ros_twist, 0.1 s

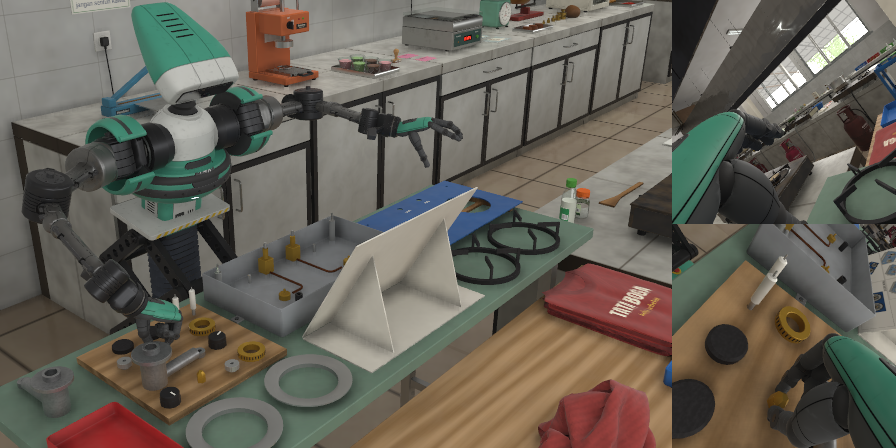R 512 -451 33, 0 -1 -100, 6 100 -1, 2, tips 15 35 124, 16 61 125, 6 44 64, -10 41 57, -21 41 52. L 556 495 223, 64 30 -71, -64 -30 -71, 96, tips 15 12 123, 21 -106 124, 4 -106 125, -13 -107 122, -28 -104 102. Base. Camera 1637 -1221 872, -60 70 -40, 76 65 0

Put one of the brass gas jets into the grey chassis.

right_twist: {linear: {x: -0.005, y: 0.025, z: 0.101}, angular: {x: 0.00, y: 0.00, z: 0.24}}
right_gripper: {position: 0.000}
right_thumb: {thumb_x: 0.010, thumb_y: -0.001, thumb_z: 0.000}
right_index: {index_x: 0.000, index_y: 0.000, index_z: 0.000}
right_middle: {middle_x: 0.000, middle_y: 0.010, middle_z: -0.016}
right_ring: {ring_x: 0.000, ring_y: 0.000, ring_z: 0.000}
right_little: {little_x: 0.000, little_y: 0.000, little_z: 0.000}
left_twist: {linear: {x: 0.000, y: 0.000, z: 0.000}, angular: {x: 0.00, y: 0.00, z: 0.00}}
left_gripper: {position: 0.096}
left_thumb: {thumb_x: 0.000, thumb_y: 0.000, thumb_z: 0.000}
left_index: {index_x: 0.000, index_y: 0.000, index_z: 0.000}
left_middle: {middle_x: 0.000, middle_y: 0.000, middle_z: 0.000}
left_ring: {ring_x: 0.000, ring_y: 0.000, ring_z: 0.000}
left_little: {little_x: 0.000, little_y: 0.000, little_z: 0.000}
cmd_vel: {linear: {x: 0.000, y: 0.000}, angular: {z: 0.00}}
